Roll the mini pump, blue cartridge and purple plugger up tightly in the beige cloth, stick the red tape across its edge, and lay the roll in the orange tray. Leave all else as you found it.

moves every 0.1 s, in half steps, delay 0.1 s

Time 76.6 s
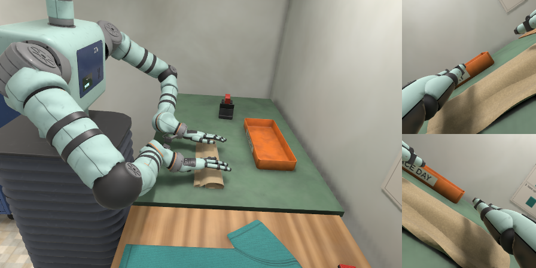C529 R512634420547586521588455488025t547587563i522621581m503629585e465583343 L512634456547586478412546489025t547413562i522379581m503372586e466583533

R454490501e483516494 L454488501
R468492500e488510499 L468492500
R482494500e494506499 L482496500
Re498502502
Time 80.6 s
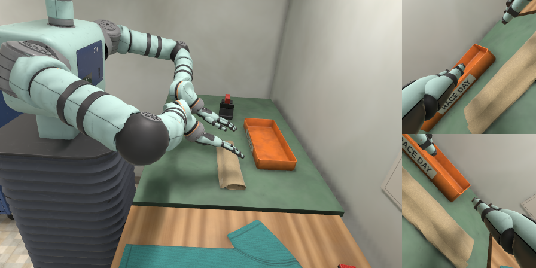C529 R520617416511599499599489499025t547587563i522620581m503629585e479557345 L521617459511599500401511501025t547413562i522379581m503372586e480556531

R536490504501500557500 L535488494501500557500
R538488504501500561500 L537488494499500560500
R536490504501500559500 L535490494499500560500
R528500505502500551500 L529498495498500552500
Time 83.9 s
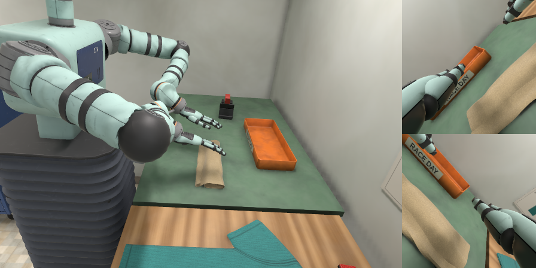C529 R506617416521598499598479499025t547587563i522620581m504629586e480556346 L506617459521598499402521501025t547413562i522379581m504371586e481556530

R498516502507500493500 L498516498495500493500
R499536506514502484500 L499536494486498484500
R499560508521504474500 L499560492477496473500
R499576510528504467500e456598495 L499576490471496468500e449608508
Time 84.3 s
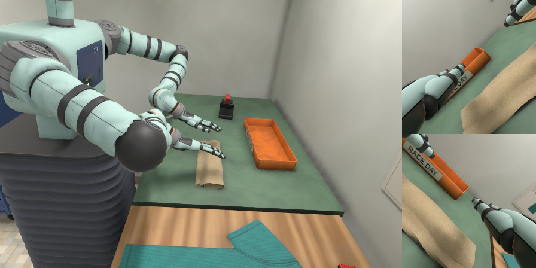C529 R506623418529596506596471496025t547587563i522620581m504629586e478561346 L507623458529595493404529498025t547413562i522379581m504371586e479561531

R497574510526502471500e446600494 L497574492475498471500e439610509
R495564505519502478500e446584496 L496564496482498478500e443586503
R498550502512500487500e458560499 L496550498489498489500e458560499
R502538498e470538501 L500536498495500495500e472536499
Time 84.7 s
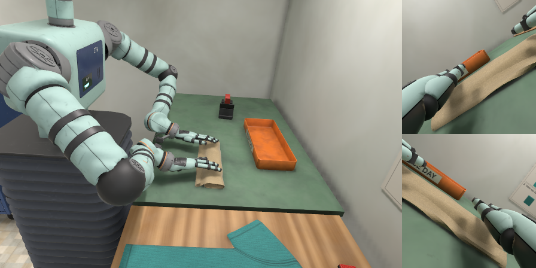C529 R507638420546587520589456488025t547587563i522620581m504629586e468581345 L507638456546586479411545490025t547413562i522379581m504371586e468582532

R516520498e486520502 L518520500
R534506500 L536506500m499501502
R550500500 L550502500
R561498499i500499502 L558498501
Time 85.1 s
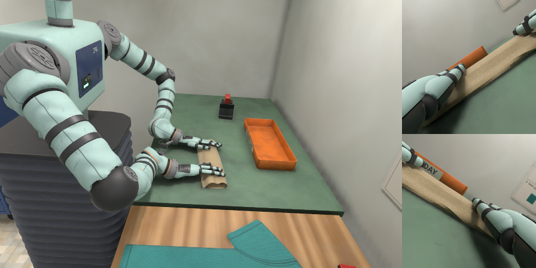C529 R512642420547586521588454488025t547587563i522621580m504629586e464586345 L513642456547585478412546489025t547413562i522379581m504370585e466586531

R563498499e526478517 L561498499e526478481
R559500499t499500500e526478521 L559500499e527478479
R551500498e522482519 L552500500m500501500e520482482
R540498499i500500499e516488514 L542496501e516486486
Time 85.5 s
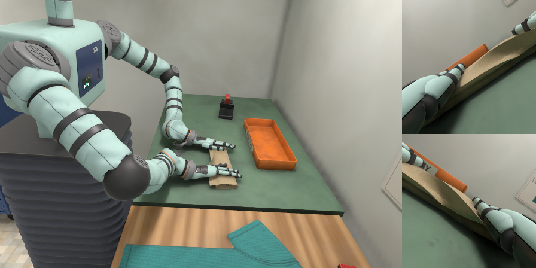C529 R526642420547586521588454488025t547587562i523621581m504629586e469582349 L526642455547585478412546489025t547412562i522379581m504371586e471581527

R522482499t499500501e512486503 L522480501t499500501m500500499e512486497
R504462498498502502500i500500499e509478491 L504460500502500502500t499500502e509480509
R486440496491500509500e512464483 L486440502509500509500e512464518
R470424497484498518500i500500501e517448478 L471426507516502518500e518448520
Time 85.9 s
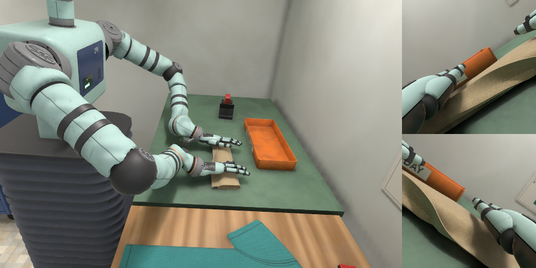C529 R530637419546587519589456488025t547587563i523621581m504629586e472578349 L530637456545587479411544490025t547413563i522379581m504371585e473578527

R459418493477496525500e520438482 L461420510523504525500t501500500e522436519
R455420491472496531500e521434488 L454420511529504530500t500500499e523432511
R461436491477496527500e519444496 L461434508525504527500
R472454495484498520500i500500499 L471454505518502520500t500499500
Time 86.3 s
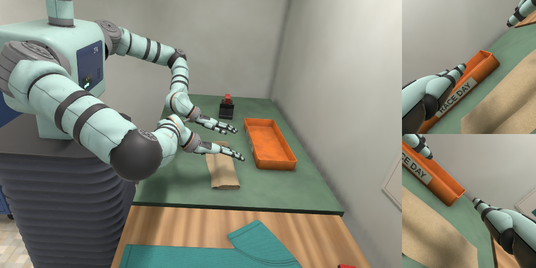C529 R521621417528596505596472497025t546587563i523621581m504629586e476565344 L521621458528596494404528499025t548413563i522379581m504371585e477565532

R484474498491498511500i500501499 L484476502511500511500
R494490499495500505500i500500499 L494490501
R498496500498500502500 Lt501500500
hold
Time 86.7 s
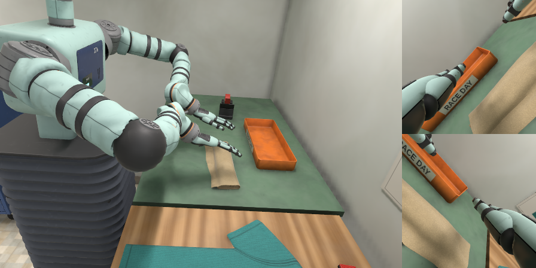C529 R518617416520598499598480499025t546587563i523621581m504629586e478560344 L518617459521598500402521501025t547413562i522379581m504371585e479559531

R498500500500500498500 L496500500498500500500
R498516502507502493500 L494516497493500493500
R499538506516502486500 L493536495486498484500t499500500
R499562508525504477500e476560499 L489562491476496477500e473564503
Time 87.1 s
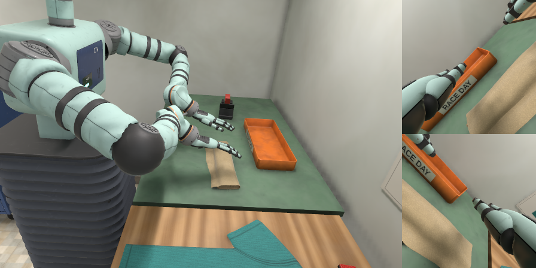C529 R518620417524597503597476498024t546587563i523620581m504629586e477562344 L518620458525597496403525499025t548413562i522379581m504371585e478561532

R499578510530504471500e470572502 L487580490471496472500t498499500e466576500
R497574510525502475500e469568508 L487576492475498477500e466570496
R495562507516500484500e477552511 L491562495484500484500t499500500e475552491
R498550502509500491500e486534513 L494548497491500491500t499500500e485534488
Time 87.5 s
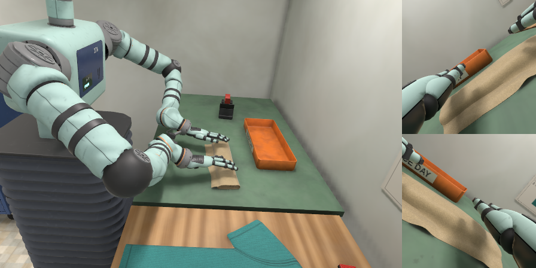C529 R519635419541589519591460490024t546587563i523620581m504629586e471576345 L517635456541589480409540491024t547412562i522379581m504371585e472576532

R500536500 L500536500t501500500e493520489
R512518499 L514520500t501500500e503504488
R526506499i500500501 L530506499e512492487
R540502501m499500500 L546502499i500501502m500502503e518486484
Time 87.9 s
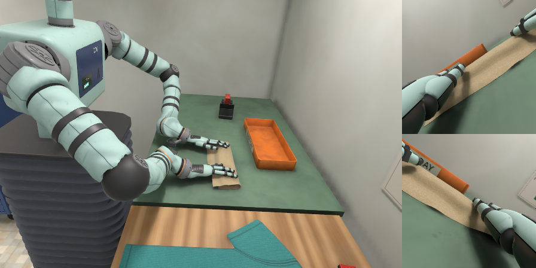C529 R521642419544587521590458489025t546587563i523622579m504629585e470580347 L519642456544587478410543490026t547413562i522378579m504369583e470581529

R550500500i499498503 L557502499m500502503e520482480
R551502498i499497504 L559500499e520484480
R548504500i499496505 L556502501i501501501e518486480
R484494500500500498500 L508492499500500498500i500502502
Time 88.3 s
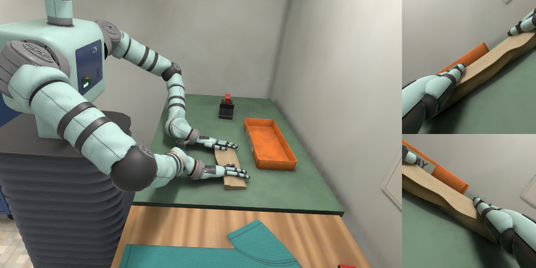C529 R532642420544587522590458489025t547588561i523622580m503629585e473577350 L526642455544587478410543490026t547413562i523378580m504371585e473578527

Lm500501502
Ri500499500
Ri500500499 Lm500500499
Rt499500501 Lm500499498
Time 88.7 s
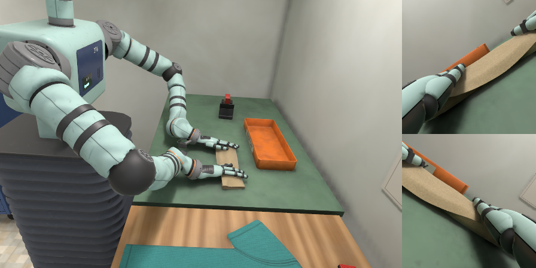C529 R529642419545587522589457489024t547587562i522619583m503629585e472579349 L528641455545587478411544490024t547413562i523380582m504371586e473578527

Ri500502499
hold
Rt500499501m501500500
Rt501499501i500500499
